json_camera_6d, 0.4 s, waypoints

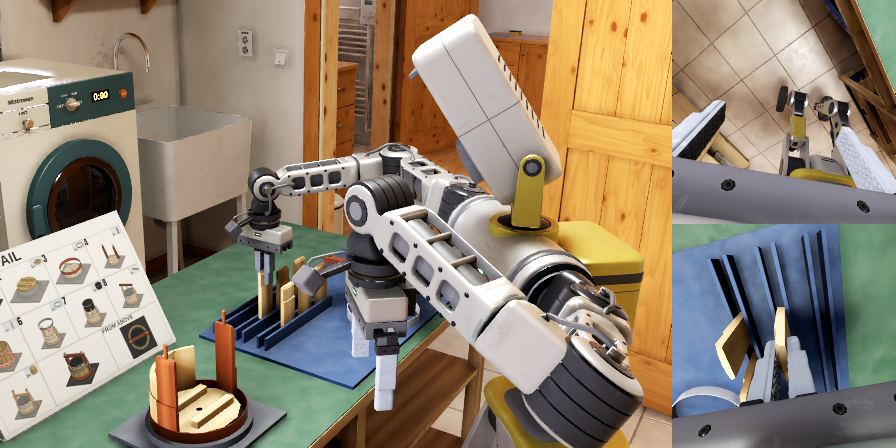R -152 115 1709, -2 94 34, -86 -19 48, 9. L 42 175 944, -2 94 34, -19 -34 92, 110. Base. Camera 1638, 2 -94 -34
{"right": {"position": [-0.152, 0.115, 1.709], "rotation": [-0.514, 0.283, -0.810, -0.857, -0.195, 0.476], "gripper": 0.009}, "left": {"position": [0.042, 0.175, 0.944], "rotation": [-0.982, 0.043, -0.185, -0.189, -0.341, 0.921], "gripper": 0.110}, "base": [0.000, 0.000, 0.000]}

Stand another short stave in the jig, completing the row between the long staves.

{"right": {"position": [-0.168, 0.095, 1.643], "rotation": [-0.130, 0.335, -0.933, -0.991, -0.068, 0.114], "gripper": 0.000}, "left": {"position": [0.042, 0.175, 0.944], "rotation": [-0.982, 0.043, -0.185, -0.189, -0.342, 0.921], "gripper": 0.110}, "base": [0.000, 0.000, 0.000]}
